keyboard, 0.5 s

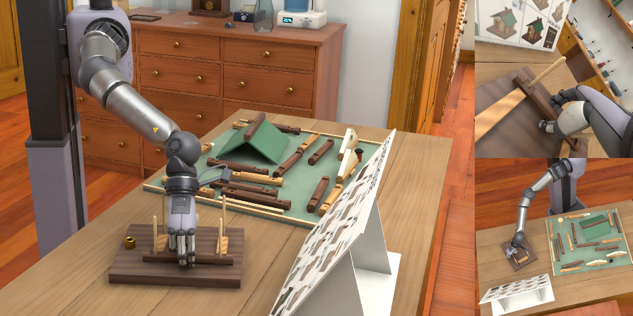R -81 606 982, 2 100 0, -1 0 -100, 27, tips 12 20 105, 20 59 106, 6 59 105, -8 34 53. Base. Camera 643, 1 38 92, 100 -2 0

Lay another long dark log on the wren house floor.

> d1 r69 w4 q2
